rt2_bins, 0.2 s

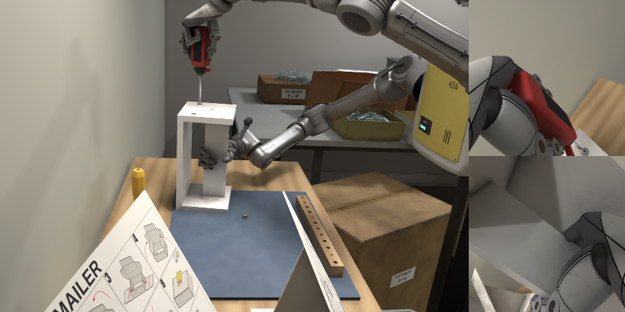R 700 -105 158, 3 100 0, 100 -3 3, 20, tips 15 25 131, 23 67 131, 7 55 130, -11 64 130. L 748 -205 431, -2 -7 -100, -87 49 -1, 35, tips 14 -25 134, 26 -76 136, 8 -76 135, -11 -46 60. Base. Camera 805 1023 590, -13 -93 -35, -99 12 6

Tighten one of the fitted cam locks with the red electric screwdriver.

0 128 128 128 128 128 128 243 128 128 128 128 128 128 128 128 128 128 128 128 128 128 124 128 128 128 204 128 128 128 128 128 128 128 128 128 128 128 128 128 128 128
